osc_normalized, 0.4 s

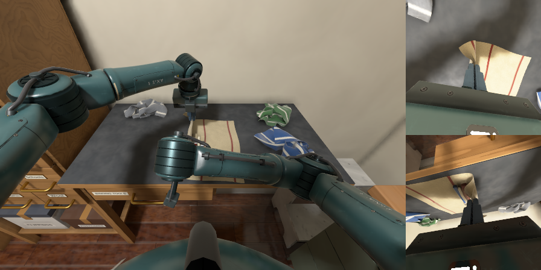R 418 44 923, 64 0 -77, 0 100 -1, 2. L 621 41 924, 26 1 -97, 0 -100 -1, 2. Base. Head 0 42. Camera 113 0 1290, 74 0 -67, 0 -100 0

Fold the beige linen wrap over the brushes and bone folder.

[0.000, -0.124, -0.033, 0.000, 0.000, 0.000, 0.95, 0.001, -0.126, -0.037, 0.000, 0.000, 0.000, 0.95, 0.000, 0.000, 0.000, 0.000, 0.000]
